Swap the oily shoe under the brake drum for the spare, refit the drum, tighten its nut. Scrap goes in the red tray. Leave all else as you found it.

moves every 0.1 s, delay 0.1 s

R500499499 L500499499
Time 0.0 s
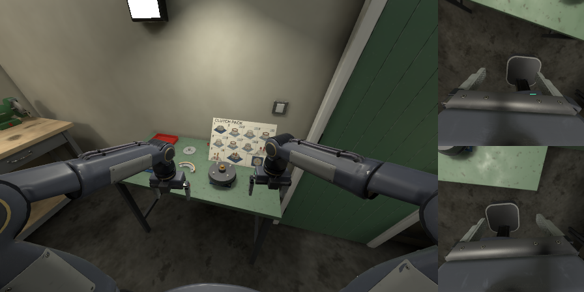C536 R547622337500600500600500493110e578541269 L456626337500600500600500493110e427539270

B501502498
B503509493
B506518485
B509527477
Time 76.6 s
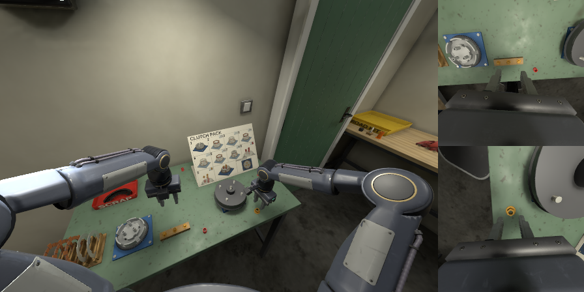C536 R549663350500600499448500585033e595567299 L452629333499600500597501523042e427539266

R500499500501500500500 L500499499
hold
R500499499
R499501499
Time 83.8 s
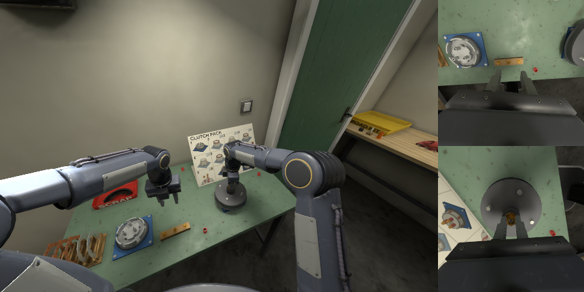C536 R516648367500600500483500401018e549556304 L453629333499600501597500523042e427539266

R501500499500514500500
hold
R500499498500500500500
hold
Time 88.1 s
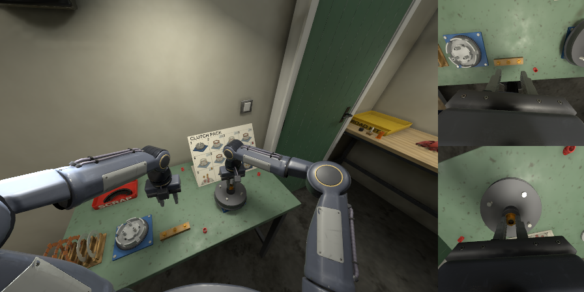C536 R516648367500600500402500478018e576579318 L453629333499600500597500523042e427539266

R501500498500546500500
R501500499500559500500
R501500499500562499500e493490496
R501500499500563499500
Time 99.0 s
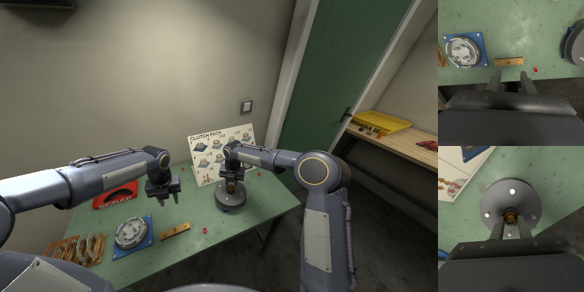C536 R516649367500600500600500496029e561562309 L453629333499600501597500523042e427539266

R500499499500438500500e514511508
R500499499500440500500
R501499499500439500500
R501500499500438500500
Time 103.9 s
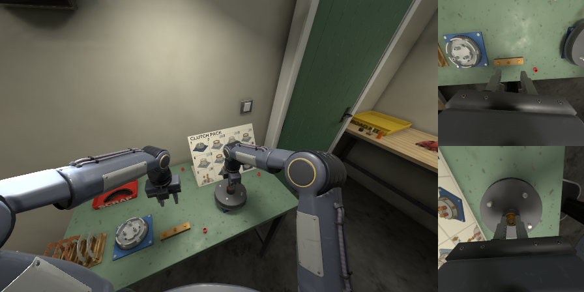C536 R516649367500600500514500401018e553558306 L453630333499600501597500523042e427539266

R501500499500537500500
R501499499500516500500
hold
hold
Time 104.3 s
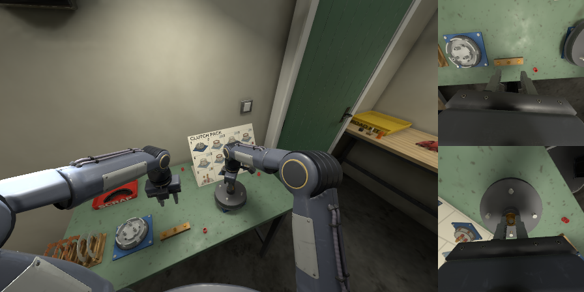C536 R516649367500600500469500405029e549556304 L453630333499600500597500523042e427539266

hold
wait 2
R500500499500475500500
R500500499500451500500
R501500499500439500500
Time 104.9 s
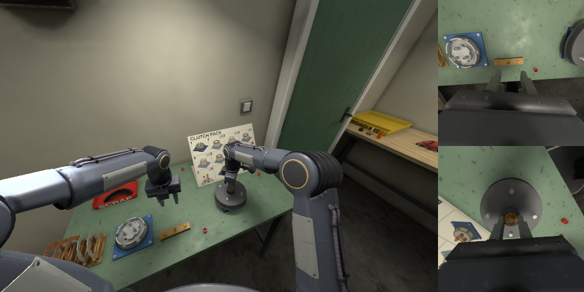C536 R516649367500600500480500402029e550557305 L453630333499600501597500523042e427539266

R500499499500439500500
R500499498500438500500e517508508
R500499499500438500500
R501500499500439500500
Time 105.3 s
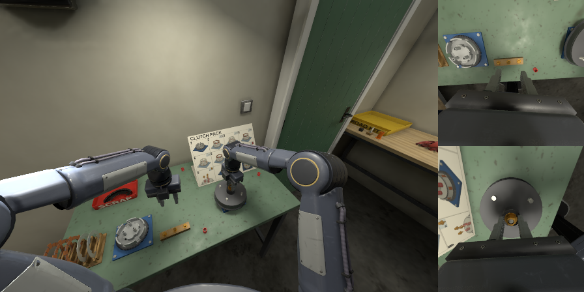C536 R516649367500600500570500429029e558560308 L453630333499600501597500523042e427539266

R500500499500439500500
R500499498500439500500
R501499499499439500500
R501499499499439500500e514512507
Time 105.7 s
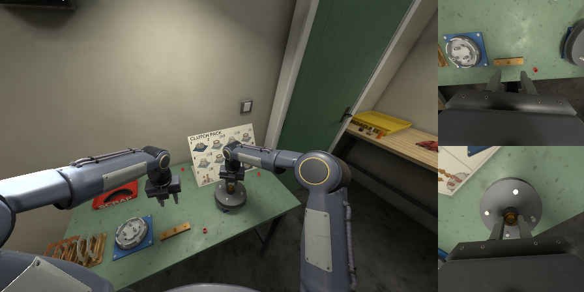C536 R516649367500600500600500498029e562562309 L453630333499600501597500523042e427539266

R500500499500438500500
R500500499500439500500
R500499499500438500500
R500499499500438500500
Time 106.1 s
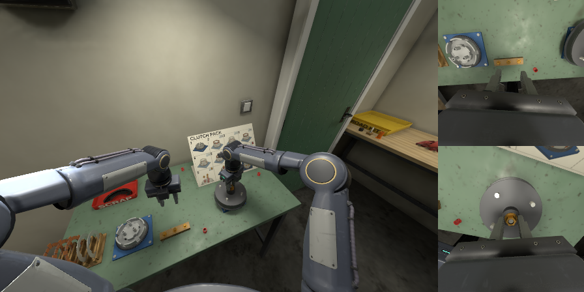C536 R516649367500600500558500581029e568567313 L453629333499600501597500523042e427539266

R500499499500438500500e512513507
R501500499500438500500
R501500499500439501500
R500500499500439500500
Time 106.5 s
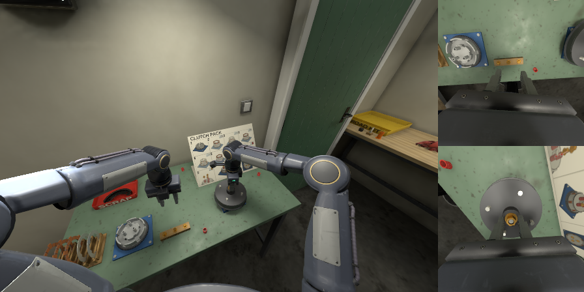C536 R516649367500600500475500597029e572572315 L453630333499600501597500523042e427539266

R500499499500438500500
R500499499500439500500e508514506
R500499499500439500500
R500500499500438500500
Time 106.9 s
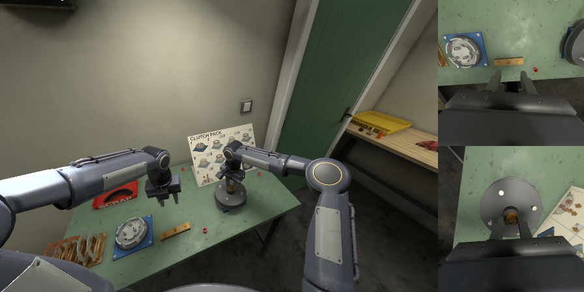C536 R516649367500600500415500552029e574576316 L453630333499600501597500523042e427539266

R500499499500442500500
R500500499500463500500
R501499499500485500500
hold
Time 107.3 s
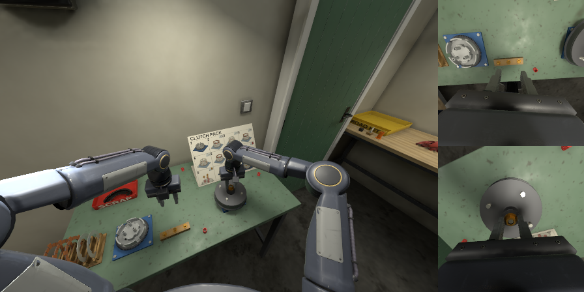C536 R516649367500600500402500481029e576580318 L453630333499600501597500523042e427539266

hold
R500499499500500501471
hold
hold
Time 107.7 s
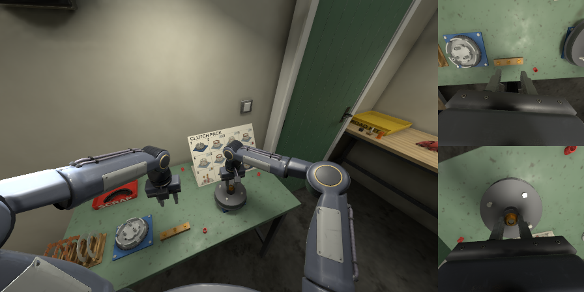C536 R516649367500600499403499478029e577580318 L453630333499600501597500523042e427539266

hold
hold
hold
R501499499501504499500
R501500499501524499500e498499500
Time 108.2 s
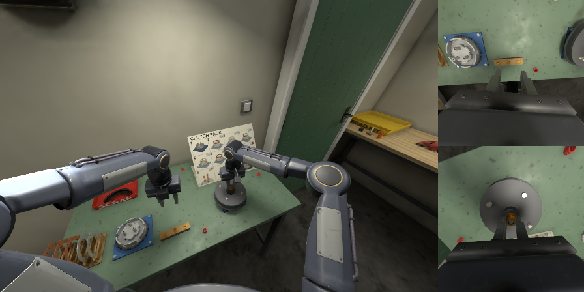C536 R516649367499600500402499478018e577580318 L453630333499600501597500523042e427539266

R501500499500545500500
R501500499500556500500
R501500499500558500500
R501500499500559500500
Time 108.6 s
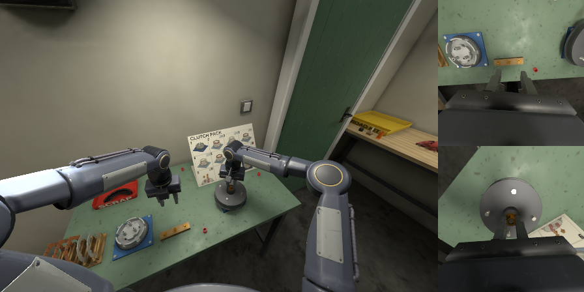C536 R516649367500600500404500529018e575577317 L453630333499600500597500523042e427539266

R501500499500559500500e493491496
R501500499500559500500
R501500499500560500500
R501500499500559500500
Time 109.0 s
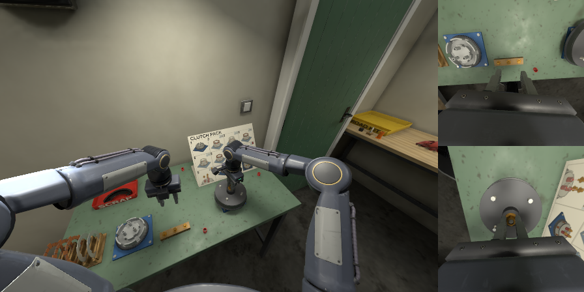C536 R516649367500600500467500594018e571571314 L453629333499600500597500523042e427539266

R501500499500558500500
R501500499500559500500e491492497
R501500499500559500500
R501500499500559500500
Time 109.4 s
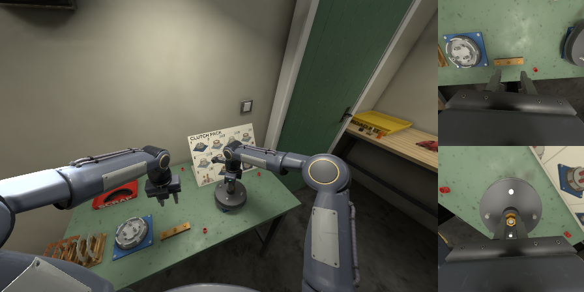C536 R516649367500600500538500592018e569568313 L453629333499600501597500523042e427539266

R501500498499558500500
R501500498499558500500
R501500498500559500500e490493496
R501500498500560500500
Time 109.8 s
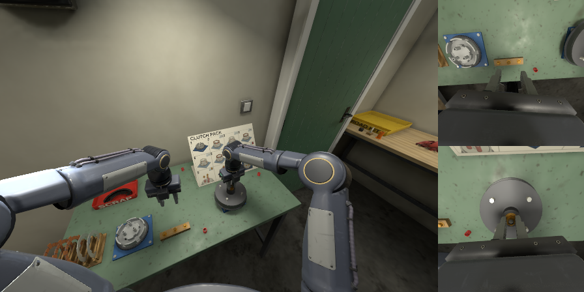C536 R516649367500600500597500525018e563563310 L453630333499600500597500523042e427539266

R501499498500560500500
R501499498500559500500
R501499498500556500500
R501499498500550500500
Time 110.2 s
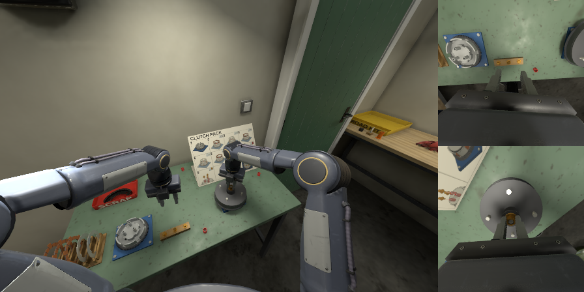C536 R516649367500600500589500454018e559561308 L453630333499600500597500523042e427539266

R500499498500540500500
R500499499500529500500
R500499499500521500500e497500500
R501499499500518500500
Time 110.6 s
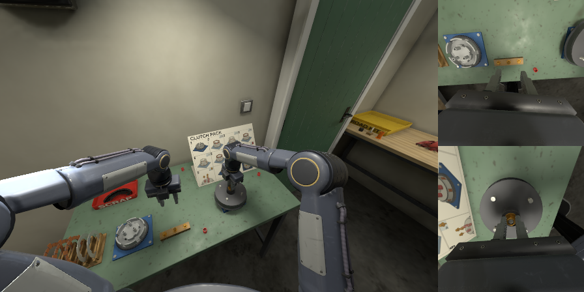C536 R516649367500600500545500411018e555559306 L453629333499600501597500523042e427539266

R501499499500517500500
R501499499500512500500
hold
hold
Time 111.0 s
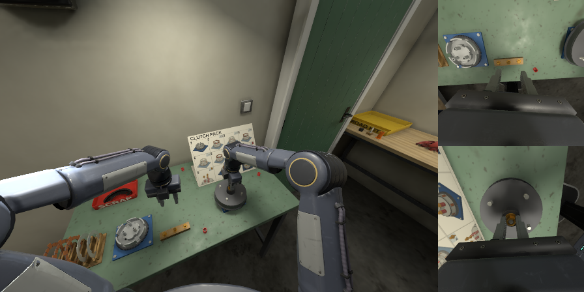C536 R516649367500600500529500404020e554558306 L453629333499600501597500523042e427539266

R500499498500501500516
hold
hold
hold
hold
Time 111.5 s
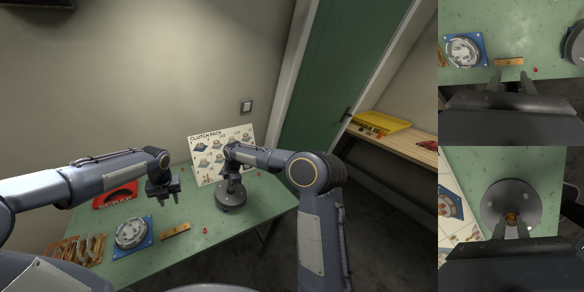C536 R516649367500600500528500404031e554558306 L453630333499600500597500523042e427539266

hold
R500498500
R500489499
R501477498500500500534
R505466493
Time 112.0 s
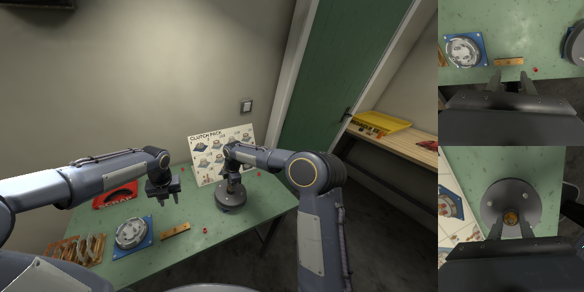C536 R516648367500600500527500404035e554558306 L453630333499600500597500523042e427539266

R511462487
R519468477
R525476468
R529485463
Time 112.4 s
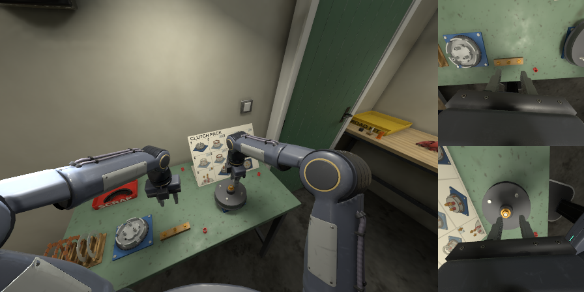C536 R521633360500600500527500404035e560549294 L453630333499600500597500523042e427539266

R530488463
R528491466
R522493472
R513496483
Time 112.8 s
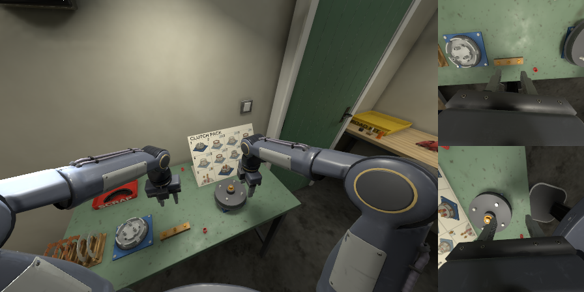C536 R533629346500600500527500404069e569542281 L453629333499600500597500523042e427539266

hold
R500499499
hold
hold
